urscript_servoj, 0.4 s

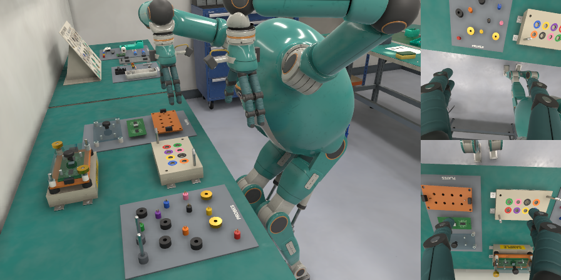R joints 133 37 -71 93 108 -98 -2, 437 47 990, 0 0 -100, 0 100 0, 126, tips 0 -75 146, 12 74 147, -12 74 147. L joints 63 132 -17 117 -48 92 -63, 347 384 1044, 0 0 -100, 0 -100 0, 126, tips 0 75 145, 12 -74 147, -12 -74 147. Torso joints 365. Base. Camera 652 1050 1347, -29 -84 -46, -94 35 -5
servoj([2.3225, 0.6405, -1.2308, 1.6228, 1.8893, -1.7084, -0.0352]) # right
rq_move(0) # right
set_thumb([0.000, -0.075, 0.146]) # right
set_index([0.012, 0.074, 0.147]) # right
set_middle([-0.012, 0.074, 0.147]) # right
servoj([1.1027, 2.3095, -0.2953, 2.0334, -0.8420, 1.6143, -1.1048]) # left
rq_move(0) # left
set_thumb([0.000, 0.075, 0.145]) # left
set_index([0.012, -0.074, 0.147]) # left
set_middle([-0.012, -0.074, 0.147]) # left
set_torso([0.365])
set_base([0.000, 0.000, 0.0000])

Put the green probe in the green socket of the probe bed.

servoj([2.3179, 0.6402, -1.2324, 1.6267, 1.8854, -1.7048, -0.0332]) # right
rq_move(22) # right
set_thumb([0.000, -0.062, 0.149]) # right
set_index([0.012, 0.065, 0.149]) # right
set_middle([-0.012, 0.065, 0.149]) # right
servoj([1.1062, 2.3091, -0.3037, 2.0394, -0.8449, 1.6077, -1.1037]) # left
rq_move(38) # left
set_thumb([0.000, 0.062, 0.146]) # left
set_index([0.012, -0.061, 0.147]) # left
set_middle([-0.012, -0.061, 0.147]) # left
